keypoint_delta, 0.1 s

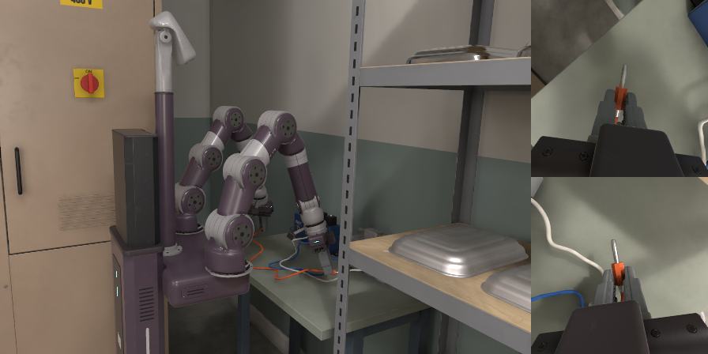R 210 534 1323, 32 94 -8, -25 0 -97, 15. L -1 534 1750, 11 95 30, 93 1 -36, 15. Base. Camera 607, 0 18 98, 100 -2 0

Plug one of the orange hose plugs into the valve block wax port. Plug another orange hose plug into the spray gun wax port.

R519498528497500506514500533 L521497514500500493531500490
